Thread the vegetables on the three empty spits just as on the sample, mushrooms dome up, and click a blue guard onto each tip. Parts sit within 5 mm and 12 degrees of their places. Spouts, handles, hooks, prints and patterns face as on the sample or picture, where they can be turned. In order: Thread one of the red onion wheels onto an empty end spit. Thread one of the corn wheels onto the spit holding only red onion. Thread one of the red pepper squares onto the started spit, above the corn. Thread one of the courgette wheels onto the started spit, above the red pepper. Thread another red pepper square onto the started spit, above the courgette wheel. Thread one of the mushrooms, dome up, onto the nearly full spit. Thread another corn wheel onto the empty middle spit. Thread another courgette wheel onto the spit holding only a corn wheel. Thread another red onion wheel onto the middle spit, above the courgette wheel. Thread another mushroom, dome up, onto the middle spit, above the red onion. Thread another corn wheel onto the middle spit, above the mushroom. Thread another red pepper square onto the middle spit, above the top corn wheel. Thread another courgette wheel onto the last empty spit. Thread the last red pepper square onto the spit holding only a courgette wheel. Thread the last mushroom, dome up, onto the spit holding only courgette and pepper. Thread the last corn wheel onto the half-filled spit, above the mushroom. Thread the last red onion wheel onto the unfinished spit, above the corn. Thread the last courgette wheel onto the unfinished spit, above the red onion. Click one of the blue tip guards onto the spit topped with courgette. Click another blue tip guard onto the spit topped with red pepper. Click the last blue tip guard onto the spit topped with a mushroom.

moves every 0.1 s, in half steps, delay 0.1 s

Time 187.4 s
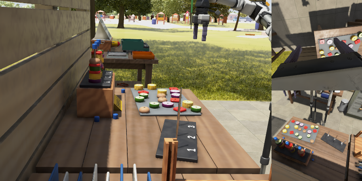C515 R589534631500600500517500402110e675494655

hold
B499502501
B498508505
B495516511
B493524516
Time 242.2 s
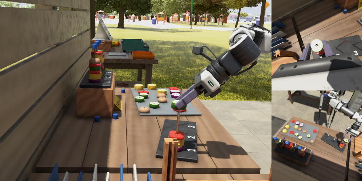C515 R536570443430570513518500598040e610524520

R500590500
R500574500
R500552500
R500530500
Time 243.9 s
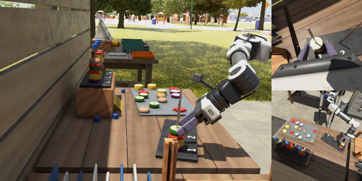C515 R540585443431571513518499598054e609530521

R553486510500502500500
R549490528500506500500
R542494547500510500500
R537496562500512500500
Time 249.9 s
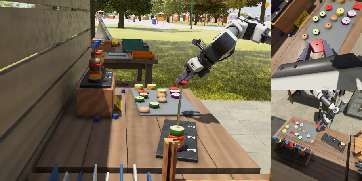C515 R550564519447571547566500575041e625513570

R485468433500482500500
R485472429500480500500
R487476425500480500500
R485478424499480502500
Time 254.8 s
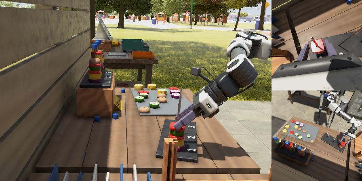C515 R536579443431571513518499598053e610528520

R498436504
R498434508
R496440513
R494448522
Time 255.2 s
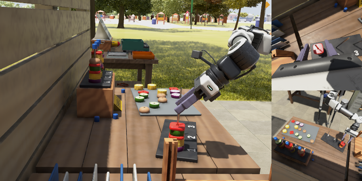C515 R536566445431571513518499598053e611521521

R492452527
R492460531
R491468538
R487474547
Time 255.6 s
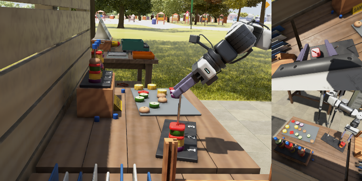C515 R534557452431571513518499598053e612517527

R484478552
R483486558
R483494563
R482500569
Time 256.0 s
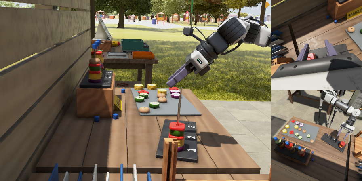C515 R530554464431571513518500598053e613515537

R481506573
R479514576
R478520583
R476526593
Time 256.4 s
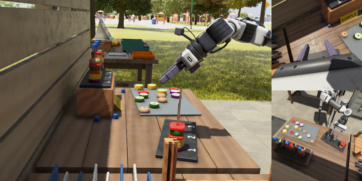C515 R526556480431571513518499598053e615516550

R475532599e519510567
R474536596
R475536590
R478540583
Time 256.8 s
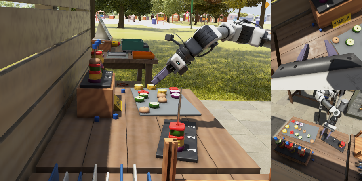C515 R520563501431571513518500598053e619519563

R482542575
R483544567
R482544560
R487548551
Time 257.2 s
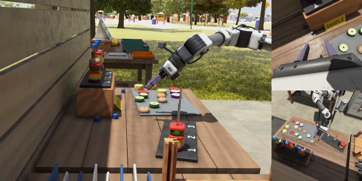C515 R516573515431571513518499598053e622525571

R488550543
R491552538
R492554530
R494556522
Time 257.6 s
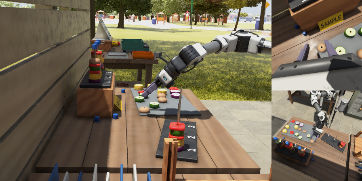C515 R514584524431571513518499598053e623531575

R496552513
R499538506
R499522502
R500508500
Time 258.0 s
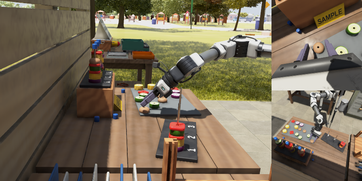C515 R514592525431571513518499598053e623536575

hold
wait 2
R502502501
R502506501
R502510501
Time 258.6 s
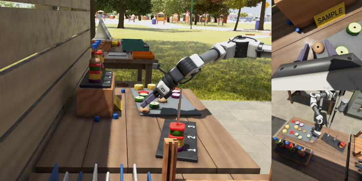C515 R514593526431571513518499598053e623536575

R502512501
R502512501
R502512501
R500512500
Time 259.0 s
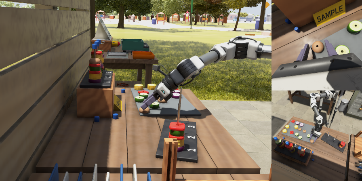C515 R514595526431571513518499598053e623538576

R500512500
R500512500
R500512500
R500508500
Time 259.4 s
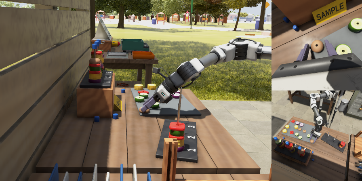C515 R514598526431571513518499598053e623539576

hold
hold
R500500500500500500486
hold
hold
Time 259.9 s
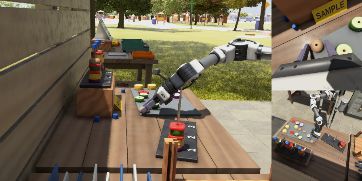C515 R514599526431571513518499598051e623539576

hold
hold
hold
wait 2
R500488500
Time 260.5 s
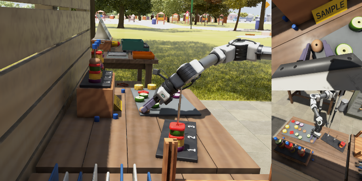C515 R514599526431571513518499598041e623539575

R500474500e502478501
R501456498
R501446494
R503442488
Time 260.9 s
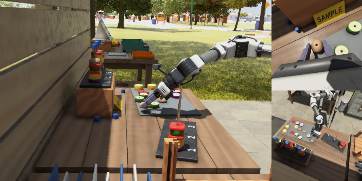C515 R514590525431571513518500598041e624534576

R505446480
R507448472
R508452464
R511452454
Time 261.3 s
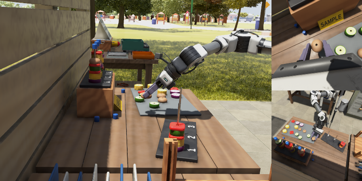C515 R516579520431571513518499598041e623528573

R512456446
R516458439
R517460433
R519462427
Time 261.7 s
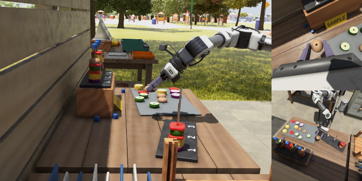C515 R519570507431571513518499598041e620523567

R521464419
R523466411
R524468403
R526470395e482476427
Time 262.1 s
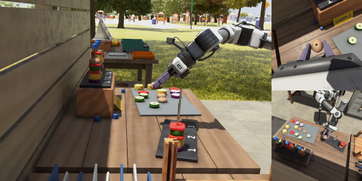C515 R524563488431571513518499598041e616519556

R527472387
R531472380
R532476378
R529482383
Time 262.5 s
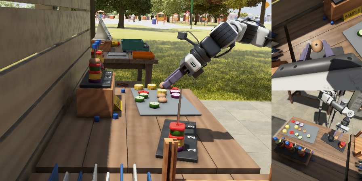C515 R531557463431571513518499598041e613516536

R527490393
R523500416
R517510442
R508514470
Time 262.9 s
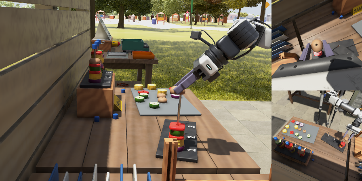C515 R536556445431571514518499598041e612517520

R501516489
R499514497
R500510500
hold
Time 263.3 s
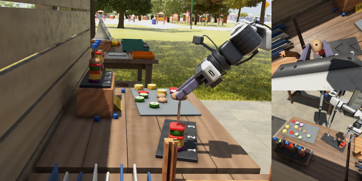C515 R536559443431571513518499598041e612518519

hold
hold
R501504503
R501506503
R502512501
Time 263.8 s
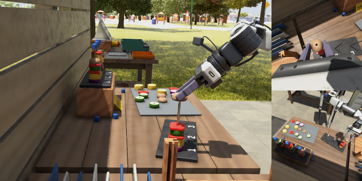C515 R536560444431571513518499598041e612518520

R502516501
R500522500
R500524500
R500528500
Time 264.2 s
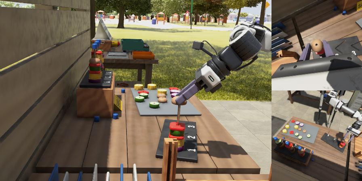C515 R536563443430571513518500598041e611520520

R500528500
hold
hold
hold
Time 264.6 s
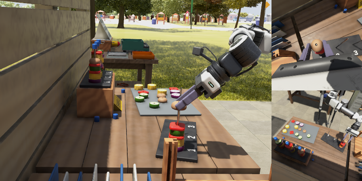C515 R536567443430570513518500598040e611521520

R499502502500500500513
R499500502
hold
R499498502
R500488500
R500476500
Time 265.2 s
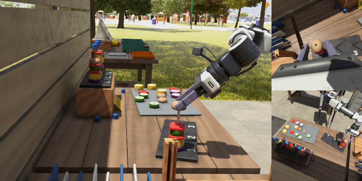C515 R536566444430571513518500598053e611521520

R500472500
R500474500
hold
R501494498
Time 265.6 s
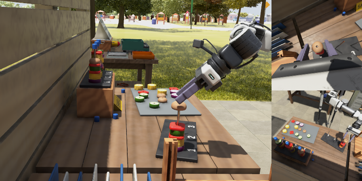C515 R536561444430571513518500598053e611519520

hold
R500500500500500500464
hold
hold
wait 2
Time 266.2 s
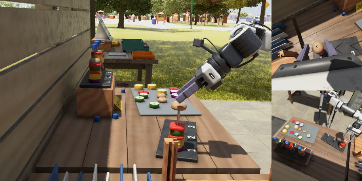C515 R536561444430571513518500598039e611519520

hold
hold
hold
R500504500
R500512500
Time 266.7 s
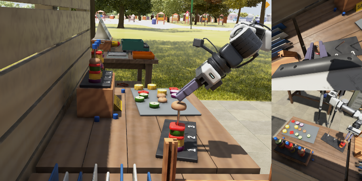C515 R536561444430571513518500598017e611519520

R500526500
R500540500
R500554500
R498560499
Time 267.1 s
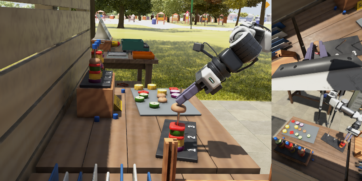C515 R536566444430570513518500598017e611522520

R498554499
R498540499
R498524499
hold
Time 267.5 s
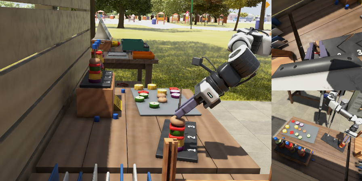C515 R536575444430570513518500598017e610525520

hold
hold
R500500500499500497536
R500496500
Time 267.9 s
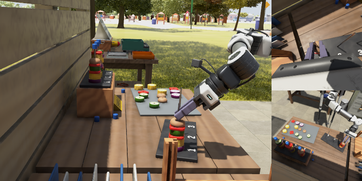C515 R536575444430571513518500598017e610525520

R500494500
hold
hold
hold
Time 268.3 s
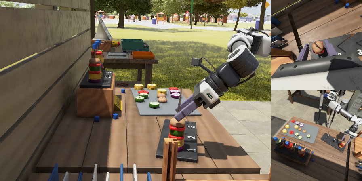C515 R536574444431571513518500598053e610525520

R500488500
R500472500
R499454502
R499442506500500500503
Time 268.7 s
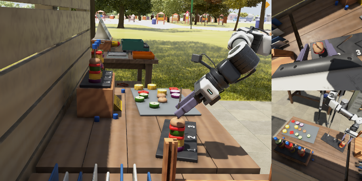C515 R536569444431571513518500598053e610523520

R499444515
R498450523
R498458532
R498464541502502501500
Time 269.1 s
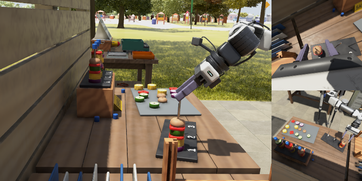C515 R536558448431571513518500598056e612517525

R498472555
R497478563500502500500
R495486571
R497492576500502500500
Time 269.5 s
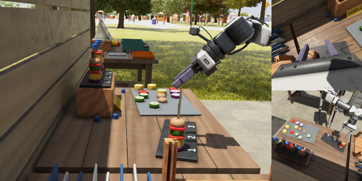C515 R535553461431571514519500598056e613514536

R497500585
R495506593500504500500
R495514604
R494518610500504500500
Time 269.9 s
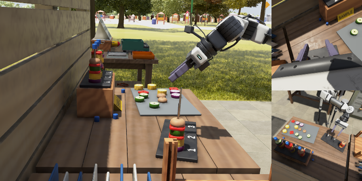C515 R534554481431570515521500598056e617513553

R493524621500506500500
R494530628
R495532631501504498500
R494530632501506498500
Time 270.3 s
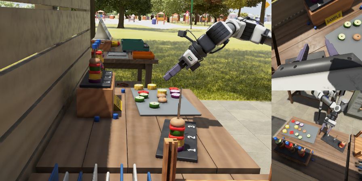C515 R533560508431571518525500597056e625516572

R493530630500506500500
R493532630500506500500e550514568
R493530630500506500500e552512563
R494528632500506500500
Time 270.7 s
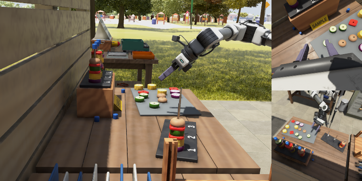C515 R531566536432571521529500596056e636519587

R494530632500506500500
R493530630500506500500
R493530630500504500500
R495532631500504500500
